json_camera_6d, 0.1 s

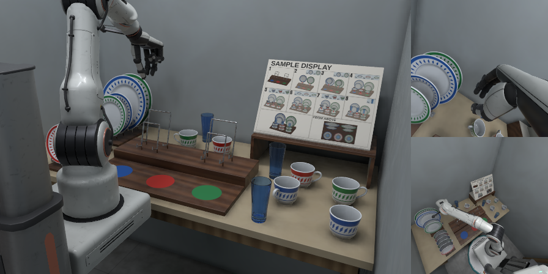R -250 -273 1522, 5 88 47, 40 -45 80, 26, tips 22 43 177, 34 90 178, 9 91 178, -14 57 94, -30 56 85. Base. Camera 1367, 1 -94 -35
{"arm": {"position": [-0.250, -0.273, 1.522], "rotation": [-0.914, -0.154, 0.374, 0.402, -0.451, 0.797], "gripper": 0.026, "thumb": [0.022, 0.043, 0.177], "index": [0.034, 0.090, 0.178], "middle": [0.009, 0.091, 0.178], "ring": [-0.014, 0.057, 0.094], "little": [-0.030, 0.056, 0.085]}, "base": [0.000, 0.000, 0.000]}

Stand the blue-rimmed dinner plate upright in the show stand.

{"arm": {"position": [-0.284, -0.288, 1.564], "rotation": [-0.914, -0.156, 0.374, 0.401, -0.487, 0.776], "gripper": 0.026, "thumb": [0.022, 0.043, 0.177], "index": [0.034, 0.090, 0.178], "middle": [0.009, 0.091, 0.178], "ring": [-0.014, 0.057, 0.094], "little": [-0.029, 0.056, 0.085]}, "base": [0.000, 0.000, 0.000]}
